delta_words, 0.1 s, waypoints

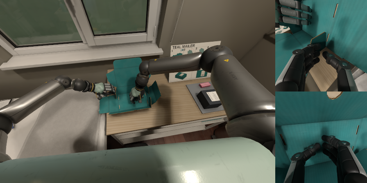R -17 647 374, -20 98 -4, -96 -20 -19, 4, tips 0 -11 144, 23 10 147, 0 11 147, -23 11 147. L -191 612 424, 70 67 26, -63 74 -24, 5, tips 0 13 145, 23 -10 146, 0 -11 147, -23 -10 147. Base. Head -5 55. Camera 669, 0 82 57, 100 0 0

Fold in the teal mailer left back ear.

R right 1 down 10 near 1 tipleft 1 open 16t500484506i500500500m500500500r500500499 L right 34 up 4 near 11 tipaway 0 open 1t500500500i500498501m500500500r500500500 B500500500 E500500
